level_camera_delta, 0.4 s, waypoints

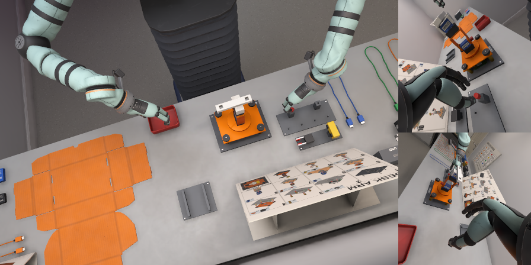R -269 882 371, 0 100 0, 96 0 -30, 60, tips 12 3 105, 20 75 105, 5 75 106. L 162 1025 449, 0 100 0, 81 0 58, 24, tips 13 -21 104, 20 -58 105, 6 -58 105. Base. Camera 1124, -14 93 33, 99 15 0

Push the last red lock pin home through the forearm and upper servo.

R501500500500500500501t500500500i500500500m500501500 L501531500500500500491t500495500i500504500m500507500
